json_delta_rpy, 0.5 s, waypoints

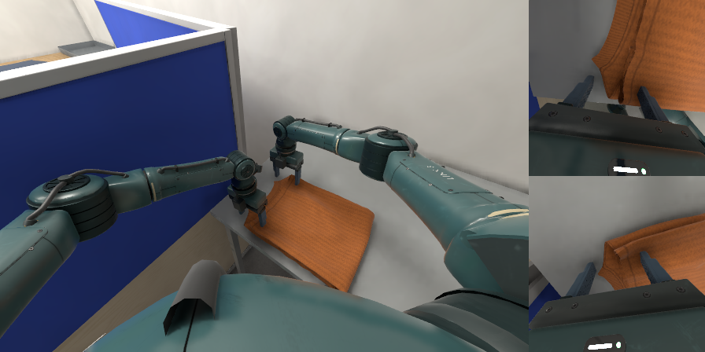R 577 -236 30, -10 -8 -99, -79 -60 12, 79. L 445 -71 29, -10 -8 -99, -78 -61 13, 78. Base. Head -15 46. Camera 107 -21 565, 67 -18 -72, -26 -97 0

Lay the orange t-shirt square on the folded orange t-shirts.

{"right": {"position": {"x": 1.1, "y": -1.8, "z": -13.6}, "rotation": {"roll": 0.1, "pitch": 0.1, "yaw": 0.0}}, "left": {"position": {"x": -1.3, "y": -1.8, "z": -13.8}, "rotation": {"roll": 0.0, "pitch": -0.1, "yaw": 0.0}}, "base": {"forward": 0.0, "left": -0.1, "turn_left": 0.0}}
